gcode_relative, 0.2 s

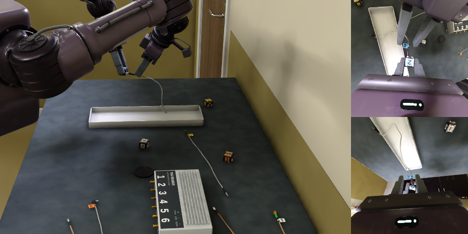R 583 12 204, -14 52 -84, -87 -47 -14, 32. L 549 60 201, 2 -40 -91, -87 -46 19, 24. Base. Camera -409 -957 734, 69 57 -45, 65 -76 2

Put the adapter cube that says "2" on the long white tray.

T1 G91 G1 X4.3 Y-13.6 Z13.4
T2 G91 G1 X3.5 Y8.2 Z-17.4 A-0.2 B-1.6 C3.1 S0.2
